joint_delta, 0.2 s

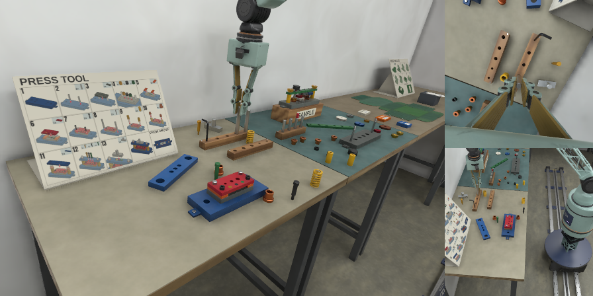R joints 26 40 87 0 53 -105, 799 -380 981, 0 0 -100, 98 -19 0, 14. Torso joints 73. Base. Camera 491 623 1292, 31 -85 -42, -92 -38 10

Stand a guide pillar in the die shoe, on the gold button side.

R492479503500518503494 B500500500
